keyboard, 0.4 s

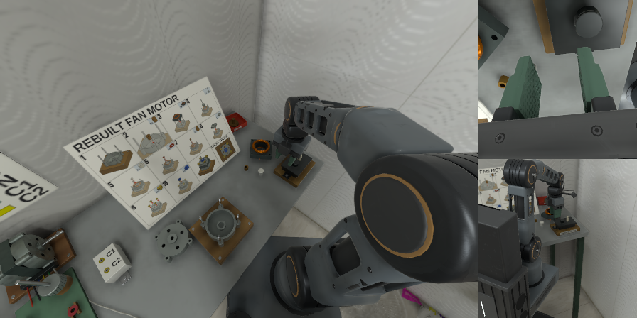R 159 460 371, 1 100 1, 77 0 -64, 38. Base. Camera 551, 0 79 62, 100 0 0

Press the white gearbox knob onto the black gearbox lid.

> a64 f28 s9 q2
